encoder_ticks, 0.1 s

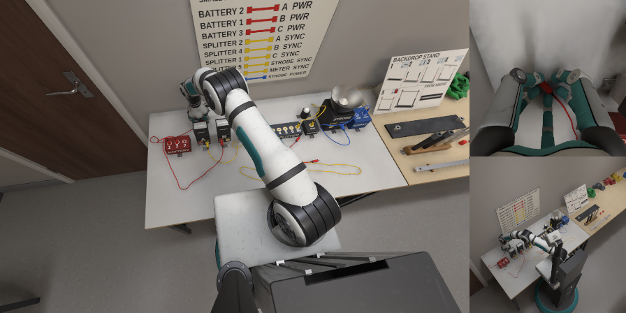R joints -23 71 62 -5 46 -100, 685 251 778, 4 -5 -100, -60 80 -6, 31, tips 0 -23 147, 22 -7 147, 14 19 147, -14 19 147, -22 -7 146. Torso joints 734. Base. Camera 5 178 1659, 44 -8 -90, -17 -99 0
1785,2853,2759,1993,2570,906,31,0,-23,147,22,-7,147,14,19,147,-14,19,147,-22,-7,146,734,0,0,2048

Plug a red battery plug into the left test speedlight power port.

1787,2858,2754,1993,2569,904,25,0,-20,147,19,-6,147,12,16,146,-13,17,146,-20,-7,146,734,0,0,2048
